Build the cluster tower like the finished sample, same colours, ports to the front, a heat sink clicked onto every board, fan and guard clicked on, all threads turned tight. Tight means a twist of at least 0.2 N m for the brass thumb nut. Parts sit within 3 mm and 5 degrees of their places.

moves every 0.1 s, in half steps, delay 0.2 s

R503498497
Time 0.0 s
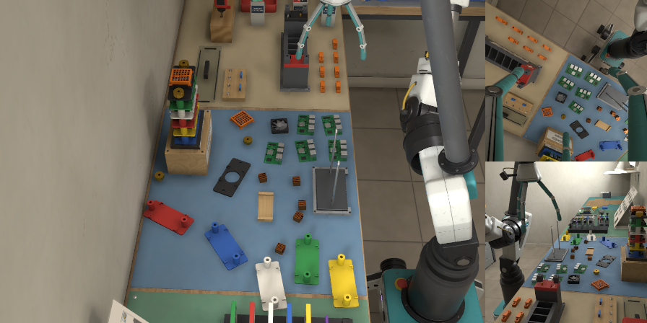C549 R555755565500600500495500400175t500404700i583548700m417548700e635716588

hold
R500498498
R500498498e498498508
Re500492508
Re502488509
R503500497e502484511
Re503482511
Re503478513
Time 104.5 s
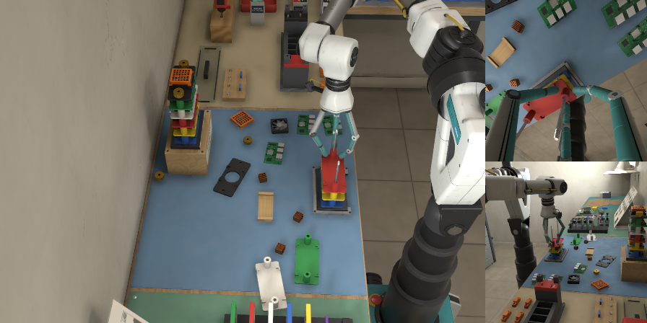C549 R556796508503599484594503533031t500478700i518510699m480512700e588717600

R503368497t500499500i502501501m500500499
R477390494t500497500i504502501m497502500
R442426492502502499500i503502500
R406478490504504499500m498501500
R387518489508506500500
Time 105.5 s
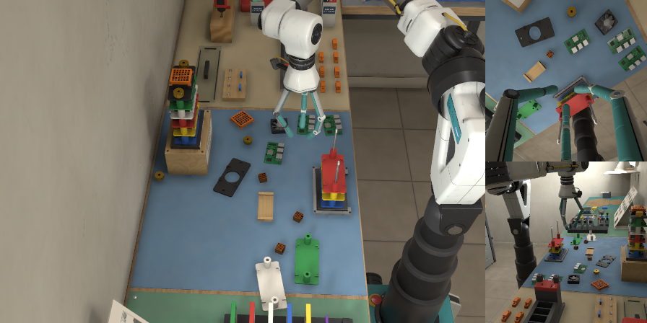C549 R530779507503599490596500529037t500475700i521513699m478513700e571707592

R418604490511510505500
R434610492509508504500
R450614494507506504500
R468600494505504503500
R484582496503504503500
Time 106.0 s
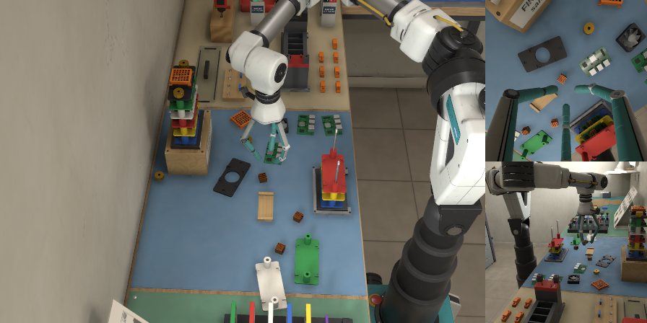C549 R511800506502600498597499522037t500475700i521513699m478513700e556711583

R495550497e493516494
hold
hold
hold
hold
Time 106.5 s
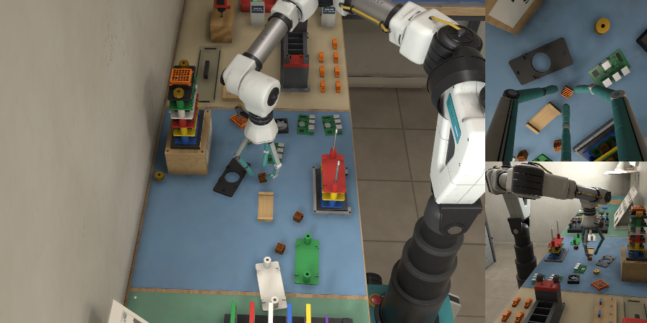C549 R508814506501600500598500520037t500475700i521513699m478513700e551717579

R500508498502500500500
R503520497
R503528497
R503526497
R502516499
hold
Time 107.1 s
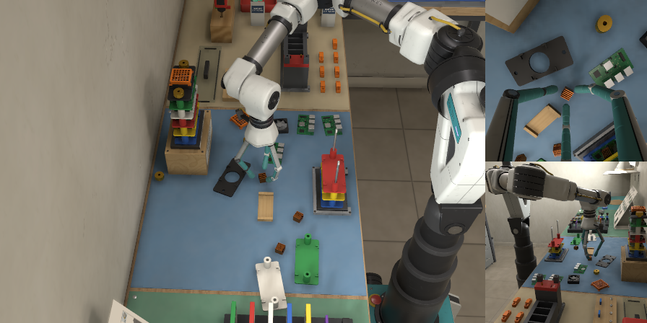C549 R508817506501600500598499520037t500475700i521513699m478513700e550718579

hold
hold
R503498497t500506500i496497500m504497500
hold
Rt500506500i496498500m505498500
Rt500506500i496498500m505498500
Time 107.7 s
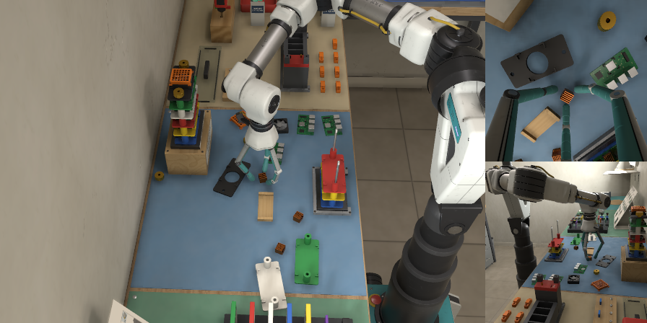C549 R508820506500600500598500520034t500477700i520512699m479512700e550719578

Rt500506500i496498500m505498500
Rt500506500i496498500m504497500
Rt500506500i500501500m500500499
Rt500504498i495497498m505497498
Rt500507497i488493496m512493496
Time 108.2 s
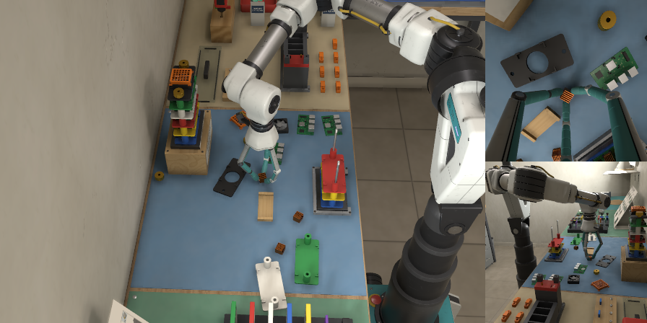C549 R508820506500600500598500520019t500487700i515509700m485509700e550719578

Rt500510495i482489493m518490493
Ri483491494m517492494
Ri483493494m517493494
hold
Rm517493494
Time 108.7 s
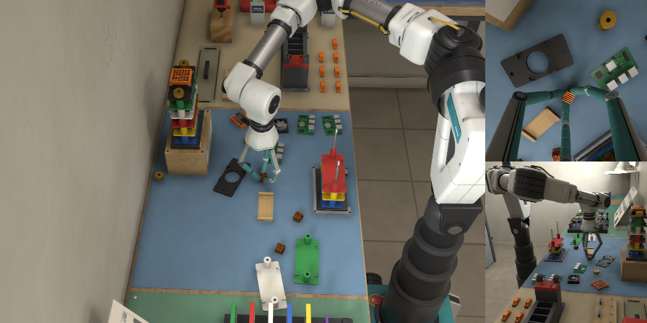C549 R508820506500600500598500520014t500490698i514507699m486507699e550719578

hold
hold
R503482505500502500500
R504466517500506500500
R511456550500522498500t500508498i482493494m518494494
R517460584499538494500
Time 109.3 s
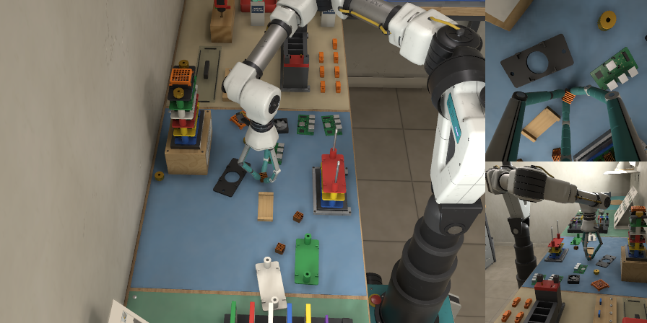C549 R508819506500600500598499520014t500491698i514508699m486507699e550719578

R519472608500550490500
R520486612501552488500
R517502591502544490500
R514514563501530494500
R509514533t500507497i481494493m518494493
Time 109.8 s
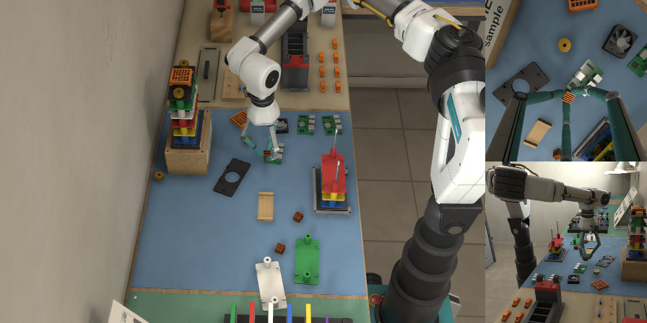C549 R511813522505600499600495495014t500491698i514508699m487508699e563717589

hold
R501500502
R502498499502500500500i482494493m518495494
hold
hold
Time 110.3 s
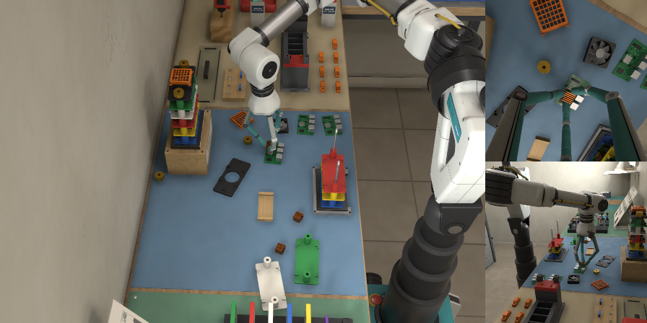C549 R513815531507600499598492481014t500491698i514508699m487508699e569719592

R501508494500502498500t500506499
R501518494499502498500e493500496
R503522495e495506497
R503518497e500506500
R503508497
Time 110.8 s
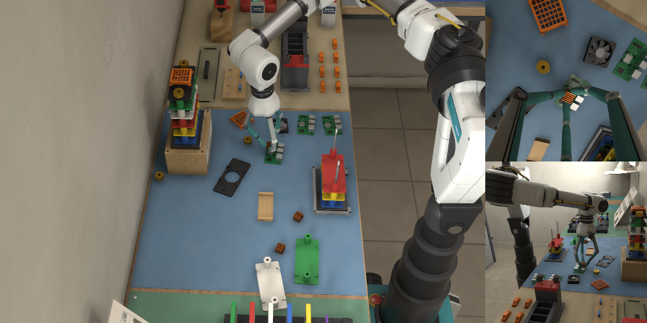C549 R513816531508600499598492481015t500491699i514508699m487508699e568719591

hold
hold
hold
hold
Rt500502499i490497497m509498497
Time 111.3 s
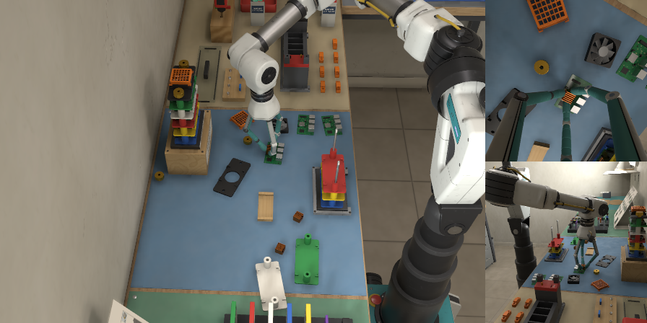C549 R513819531509600499598491481015t500491699i514508699m487509699e567719591

Rt500501500i500500501m500500501
Rt500499500i501500500m499500500
Rt500498500i501501500m499501500
Rt500497500i501501499m499501499
Rt500497500i502501500m498501500
Rt500492500i504503500m496502500
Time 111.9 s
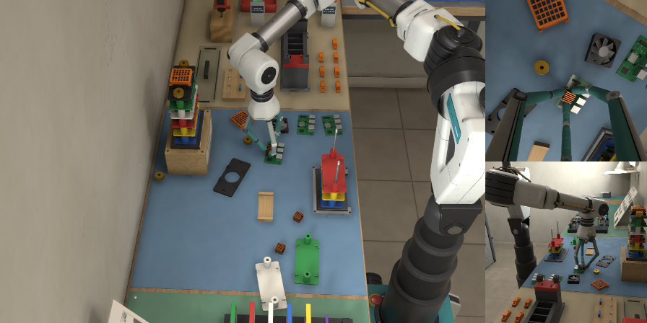C549 R513819531508600499598491481019t500489699i517509700m485510700e567719591

Rt500492500i503502500
Ri501501500m499500500
Ri498499500
hold
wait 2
R507488498501500504500
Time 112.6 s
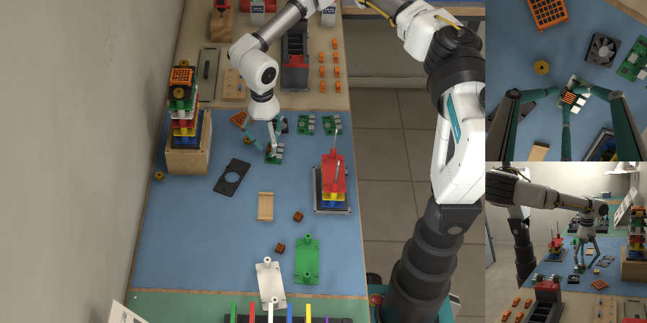C549 R513819531509600499598491481029t500480699i518511699m482511699e567719591

R511478498502500509500
R513472497503500513500
R515472497503500513500
hold
R504488499501500504500
R502496499
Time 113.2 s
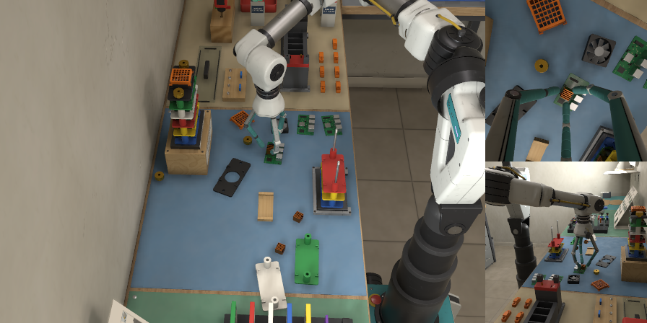C549 R515816531502600500598498481029t500480699i518511699m482511699e571718593

hold
hold
Rt500504500i496497500m504498500
hold
Rt500504500i496497500m504497500
Rt500504500i496498500m504497500
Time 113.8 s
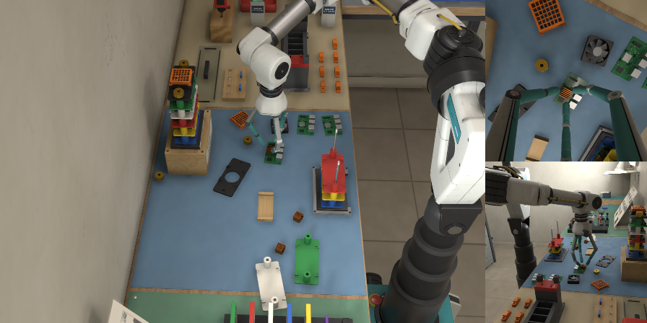C549 R515814531500600500598500481026t500481699i517510699m483510699e572718594

Ri496498500m504498500
Rt500504500i496498500m504498500
Rt500504500i496498500m504498500
Rt500504500i496498500m504498500
Rt500504500i496498500m504498500
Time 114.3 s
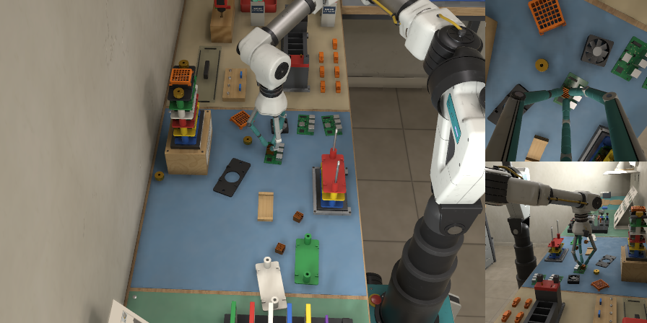C549 R515815531501600500598499481011t500487699i510506699m489506699e572718594

Rt500504500i496498500m504497500
Rt500504500i496498500m504497500
Rt500504501i496498500m504498500
R502502499t500501500i497498499m503499499
R502508499t500505498i492495497m508495497
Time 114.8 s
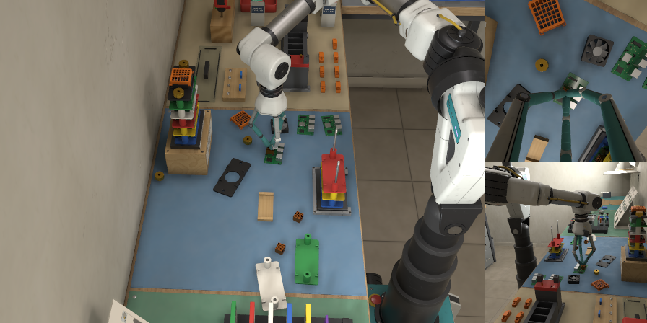C549 R515815531501600500598499481000t500494700i505503700m494503700e572718594

R502516499t500506498
R502520499t500506498m508495497
R500528498
R500534498t500508497i489494496m511494496
R500536498t500514495i481490492m518490492
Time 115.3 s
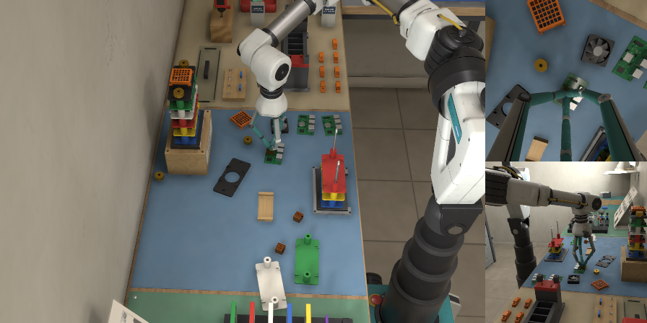C549 R515816531500600500598500481000t500494700i505502700m495502700e572718594

R502536499t500517493i476486489m523486489
R502536500m522486490
Ri477487490
hold
hold
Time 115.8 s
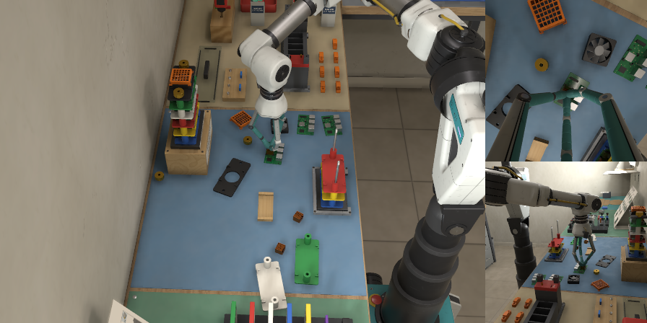C549 R515816530500600500598500480000t500496698i505502698m497503698e571719593

R510522500
R517508498500498498500
R523494497
R528484496500496498500
R524482495
Rm521487490
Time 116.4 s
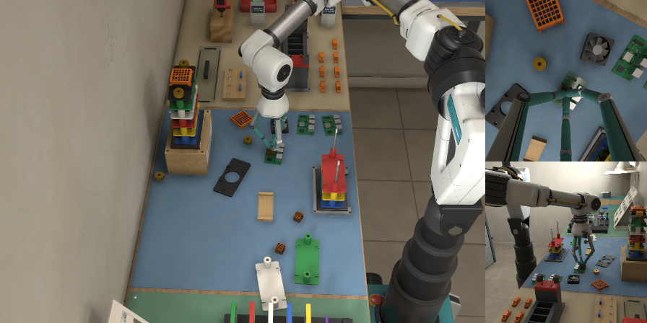C549 R517816530500600500598500481000t500495699i505501699m497502699e573719594

Rt500503498i490496495m508495495
Rt500479501i515510500m484509500
Rt500466501i532519500m467518500
Rt500466501i532519501m467519501
Ri519511500m481511500
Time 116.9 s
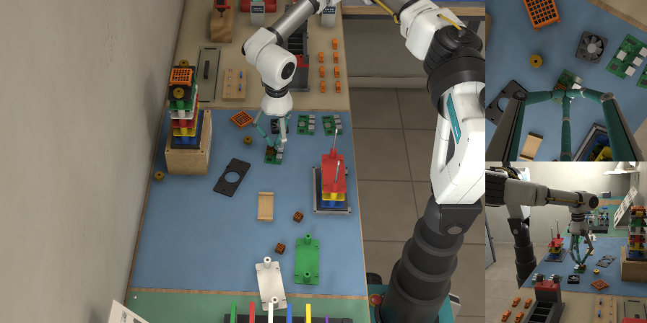C549 R519814530501600500598500482017t500482699i512507699m488507699e574718595

hold
hold
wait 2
R500508498
R500518498
R503528497500500502500e500504500
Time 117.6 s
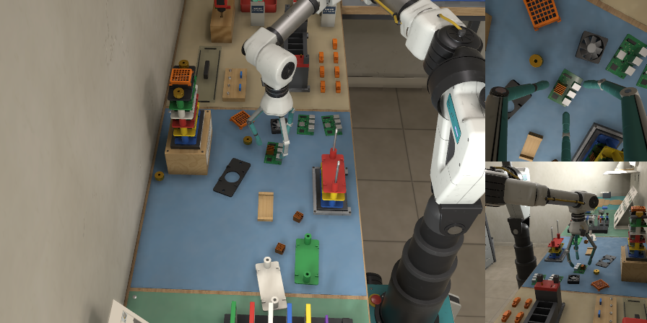C549 R519814530501600500598500482075t500456700i538522699m462522700e574718595

R503528497t500503500i498499500m503499500
R503520497t500508500i493496500m507496500
Rt500512500i490494500m510494500
R502502499t500503500i496498500m503498500
Rt500503498i493497498m508496498
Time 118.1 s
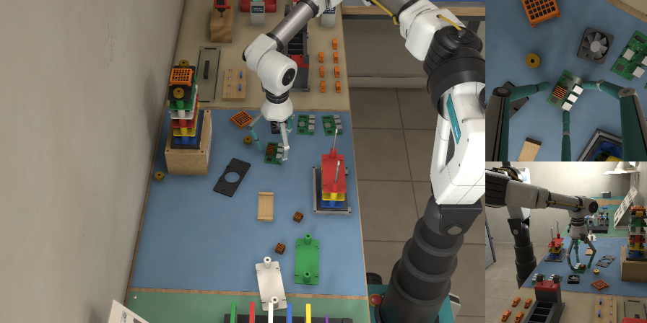C549 R519819530500600500598500482065t500462700i534519699m466520700e573719594

Rt500505498i488494497m512494497
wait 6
Rm512496498
hold
hold
R502478499
R503456495i489497498
R513422487i488497498
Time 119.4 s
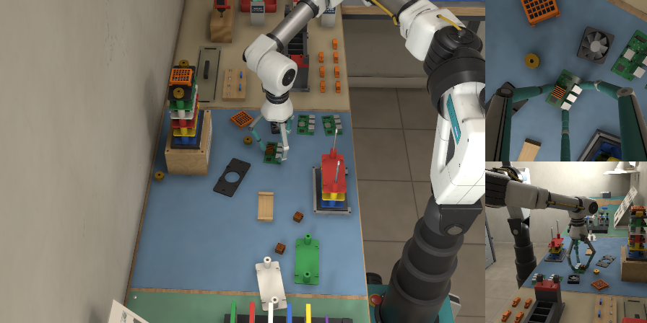C549 R519819530500600500598500482057t500468698i533517699m467517699e573719594

R525402475500498500500
R538388464500496500500
R548386454500494498500
R553386449500494498500e508462502
R557390444500492500500e501458496
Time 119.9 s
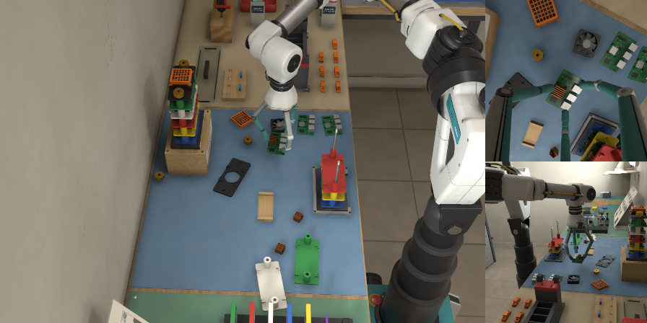C549 R522805527499600500599501483057t500468698i533516699m468517699e576715595

R562394441500492500500
R566398438500492498500
R569402434500494498500
R570406433500494498500
R573412429500494500500i488497498
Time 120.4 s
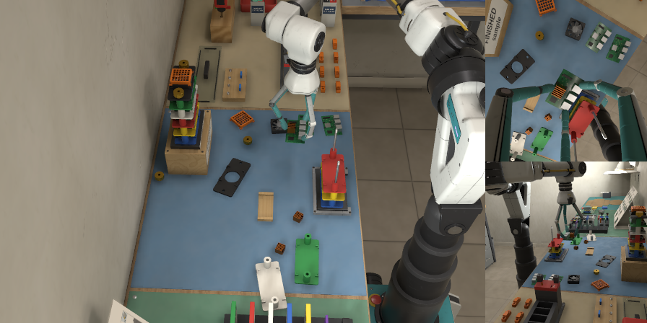C549 R533782515499600500599501488057t500468698i533516699m468517699e574706594

R577422428500494500500e472446471
R575442428500494498500e467448467
R569468434e467458467
R553512449e467486474
R535550465498498500500m512497498e477510486
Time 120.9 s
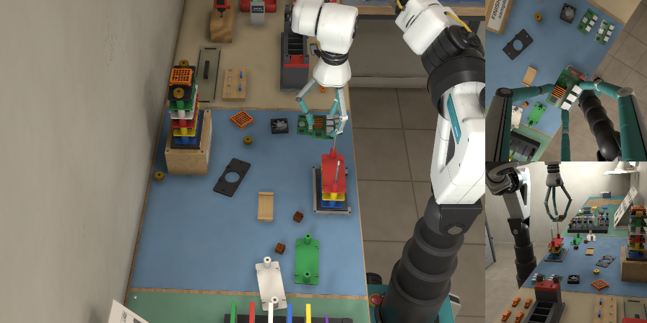C549 R548764501499600500600501493057t500468698i533517699m468517699e566695587

R519578482
R508588494i488498498
R505590497
R502590499
R503578497i488497498
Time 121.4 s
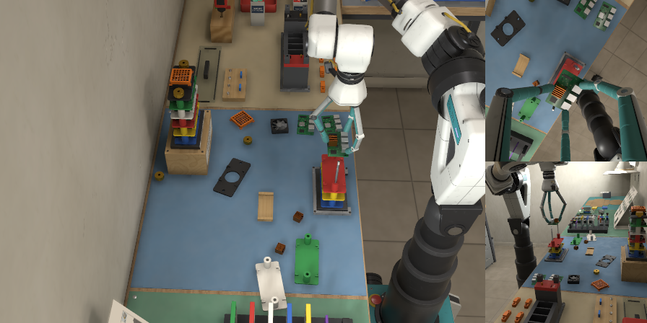C549 R556774494499600500600501494057t500468698i533517699m468517699e559695582

R503562497500500500500e493534502
R502536499e501516502
hold
R502504499
hold
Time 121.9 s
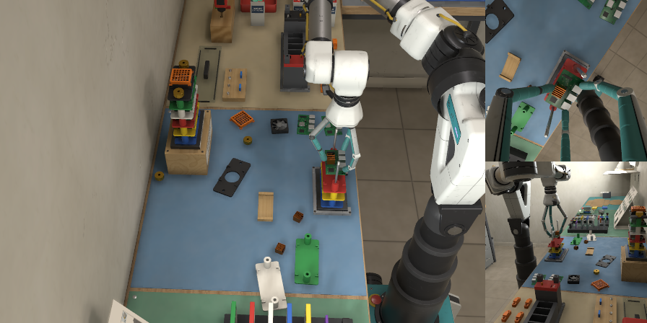C549 R556790494500600500600500494057t500468698i533517699m468517699e555703581

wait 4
Rm513497498
hold
R501502496
R501516496
R501528494502498500500
R503536497
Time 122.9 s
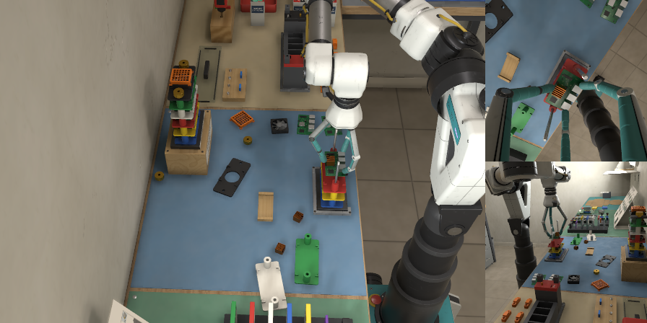C549 R556791494500600500600500494057t500468698i533517699m468517699e555703581

R503534497
R503528497
R503520497m513497498
hold
hold
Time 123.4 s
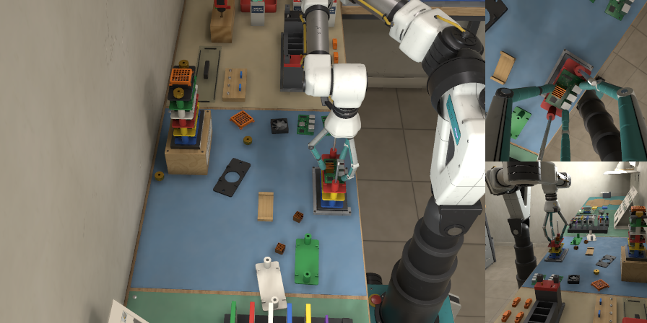C549 R556798494500600500600500495057t500468698i533517699m468517699e553707580

hold
R502498499
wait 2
Rt500501500i493499499m507499499
Rt500501500i499500500m501500500
Rt500499500i501500500m499500500
Rt500498500i501501500m499501500
Rt500497500i501501500m499501500
Rt500497500i502502500m498502500
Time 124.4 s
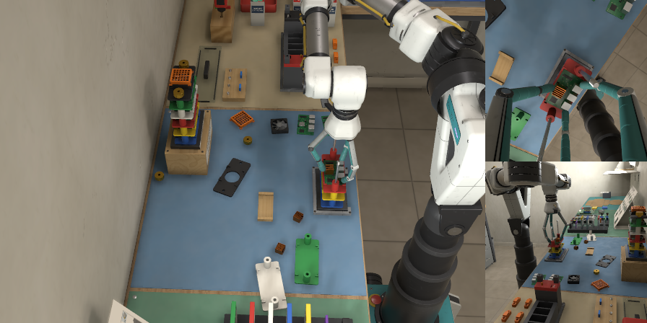C549 R556799494500600500600500495060t500467698i534518699m466518699e552708579

Rt500493500i504503500m496503500
Rt500493501i503503500m497503500
Rt500495501i501502500m499502500
Rt500498501
Rt500499500
Rt500499500
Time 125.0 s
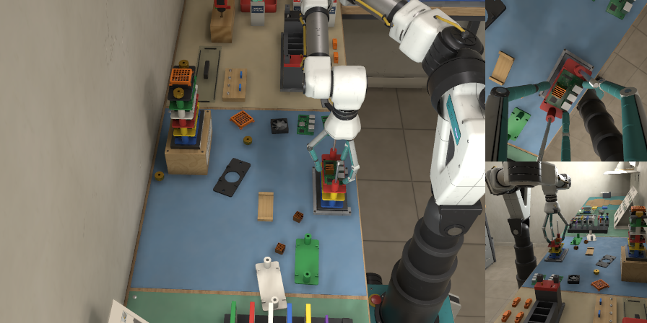C549 R556799494500600500600500495072t500458699i537521699m463521699e552708579

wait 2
R503476497
R503452497
R500414498e530458520
R501388496e535446519
R501370496e539438518
R497370489t500503500i498499500m502499500e531440509
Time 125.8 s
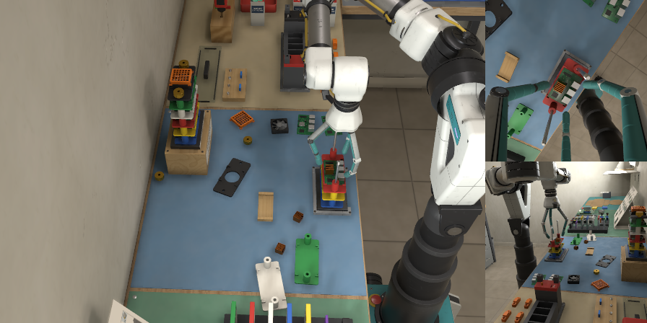C549 R556790494500600500600500495073t500457699i537521699m463521699e554705580

R476400463498494500500t500508500i493496500m507496500e500452484
R450440434496488499500t500512500i490494500m510494500e463470456
R429490409494482499500t500512500i490494500m510494500e435492439
R420524398492478498500t500512500i490495500m510494500
R422548399490474500500t500501500i499500500m502499500
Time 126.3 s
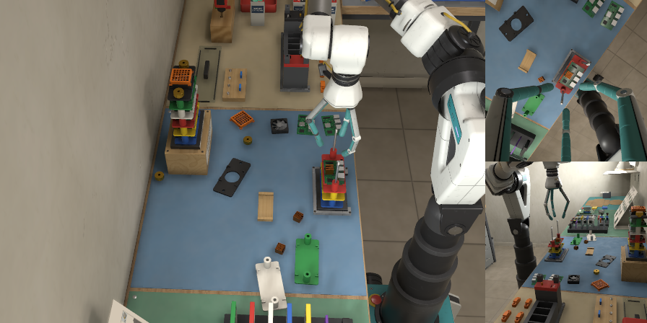C549 R550769487500600499600500499053t500468699i529517699m471517699e555692577

R425558402489472502500t500507498i490495498m510494497
R426564406487472503500t500502500i499499500m502499500
R426570408487472503500t500503501i498498501m503499501
R427574408487470503500t500503499i495497499m505497499e452556443
R429576411489470503500t500515495i480489493m520489493e455554440
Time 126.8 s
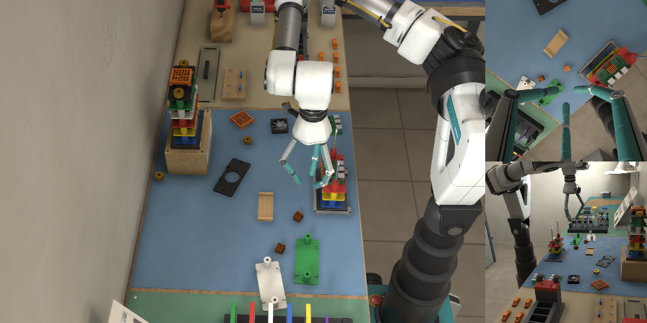C549 R533780466501600492598500518032t500478699i520512698m481511699e539697561

R431578411489472503500t500501500i499500500m501500500
R432580414489476503500t500494502i507504503m492505503
R438584417489478503500t500492503
R442584424491482504500t500497501
R456574442493486504500
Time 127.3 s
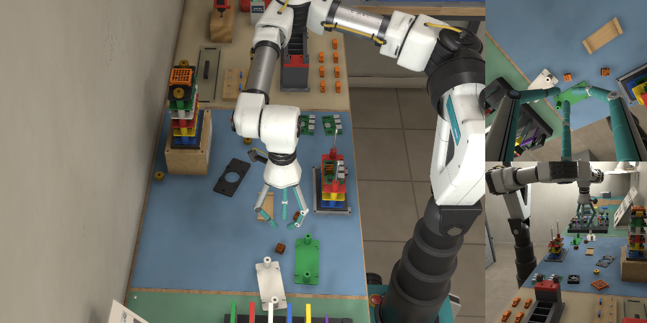C549 R518796447503599484592503538027t500480699i517510699m484510699e528710547

R471558460
R486534480
hold
R501502496500500502500
hold
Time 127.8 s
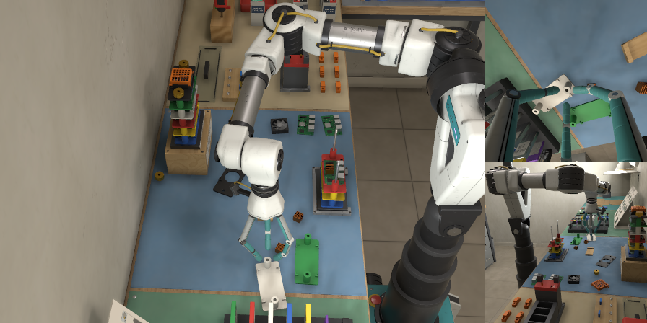C549 R510810437503598481589506545030t500478699i518511699m482511699e524721537

hold
R502512499
R502524499
R502534499
R501532496502500500500
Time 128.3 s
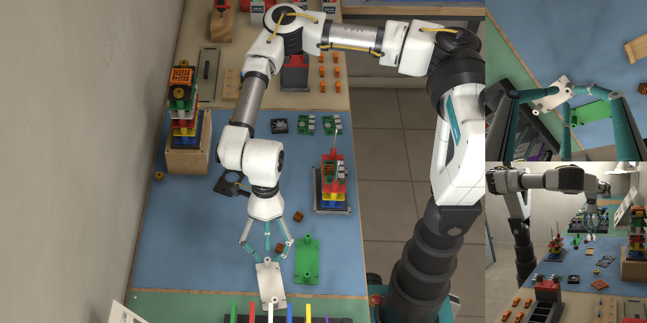C549 R509811437502598481589507545030t500478699i518511699m482511699e523721537

R500522498
hold
hold
hold
Rt500504500i497498500m503498500
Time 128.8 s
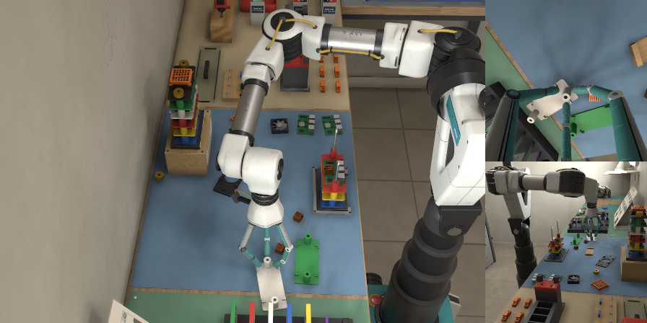C549 R509816437502598481589506545030t500478699i518511699m482511699e523724536

hold
Rt500504500i496498500m503498500
Rt500504500i496498500m503498500
Rt500504500m503498500
Rt500503500i497498500m503498500
Rt500503499i497498499m503498499
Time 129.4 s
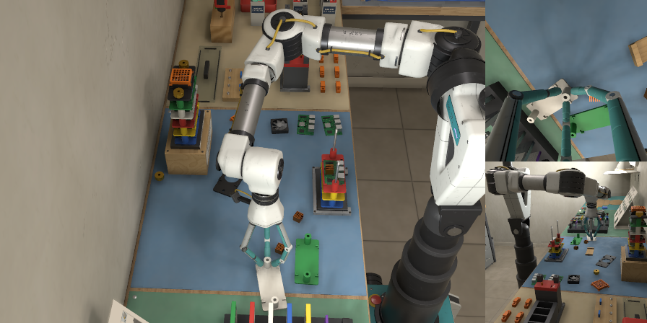C549 R509816437502598481589506545020t500484699i514508699m485509699e523724536

Rt500507498i492495497m508495497
Rt500506498
hold
Rt500506498
hold
Ri493495497m508495497
Ri492495497
R504488499
R504468499t500507498
R510440511e505462520
